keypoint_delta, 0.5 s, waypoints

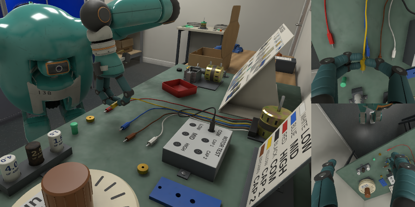R -359 5 575, 0 100 0, 84 0 53, 126, tips 0 -75 146, 12 74 147, -12 74 147. L -91 276 544, 20 98 -3, 78 -18 -59, 4, tips 0 11 128, 12 -9 129, -12 -11 130. Base. Camera 338, 2 44 90, 100 -5 0

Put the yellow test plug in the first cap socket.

R500500500 L506490470592447489615454494t500486491i500511494m500513493
